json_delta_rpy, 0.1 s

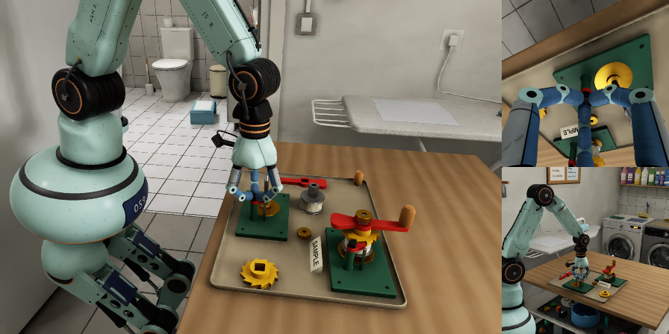R 373 -130 71, 2 -1 -100, 80 60 1, 9, tips 0 -11 131, 10 8 131, -12 5 131. Base. Camera 437 -734 479, -10 87 -48, 99 13 2

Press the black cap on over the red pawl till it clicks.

{"arm": {"position": {"x": -0.2, "y": 0.1, "z": -1.2}, "grip": 0.00, "thumb": {"thumb_x": 0.0, "thumb_y": 2.6, "thumb_z": -2.2}, "index": {"index_x": -3.1, "index_y": -1.6, "index_z": -3.6}, "middle": {"middle_x": 3.2, "middle_y": -1.9, "middle_z": -3.5}}}
